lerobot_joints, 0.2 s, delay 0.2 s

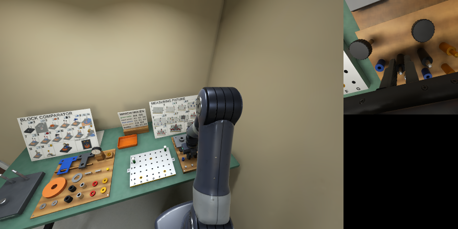R joints 15 34 109 0 37 -15, 406 -91 29, 0 0 -100, 0 -100 0, 17. Torso joints 545. Base. Camera 25 131 706, 76 -20 -61, -25 -97 0
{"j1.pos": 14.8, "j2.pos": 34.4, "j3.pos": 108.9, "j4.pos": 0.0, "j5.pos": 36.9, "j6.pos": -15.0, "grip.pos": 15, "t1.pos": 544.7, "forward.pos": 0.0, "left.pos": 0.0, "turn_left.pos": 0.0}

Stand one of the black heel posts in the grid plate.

{"j1.pos": 13.6, "j2.pos": 29.8, "j3.pos": 108.7, "j4.pos": 0.0, "j5.pos": 41.7, "j6.pos": -13.8, "grip.pos": 0, "t1.pos": 544.8, "forward.pos": 0.1, "left.pos": 0.1, "turn_left.pos": 0.0}
